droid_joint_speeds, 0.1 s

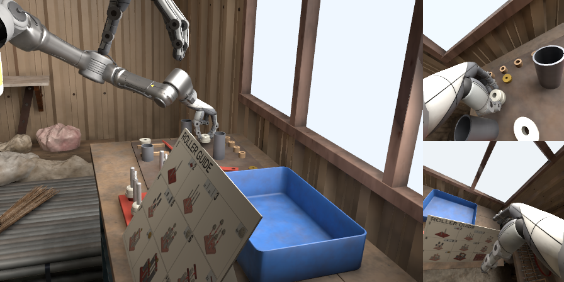R joints 66 82 -28 97 -101 91 -147, 596 -371 470, 0 0 -100, 100 -6 0, 104, tips 9 -10 133, 25 112 135, 7 113 135, -11 113 131. L joints 32 55 -44 93 25 -72 77, 690 440 51, 0 0 -100, -84 -55 0, 28, tips 15 -29 134, 26 -73 136, 7 -74 135, -11 -43 68. Torso joints 782. Base. Camera 715 -1088 569, 0 94 -33, 100 1 4

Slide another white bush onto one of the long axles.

[0.00, 0.00, 0.00, 0.00, 0.00, 0.00, 0.00, 0.00, 0.000, 0.000, 0.000, 0.000, 0.000, 0.000, 0.000, 0.000, 0.000, 0.000, 0.000, 0.000, 0.12, 0.00, -0.01, 0.45, 0.06, -0.32, -0.03, 0.87, 0.000, 0.000, 0.000, 0.000, 0.000, 0.000, 0.000, 0.011, -0.002, 0.000, 0.000, 0.000, 0.002, 0.000, 0.000, 0.00]
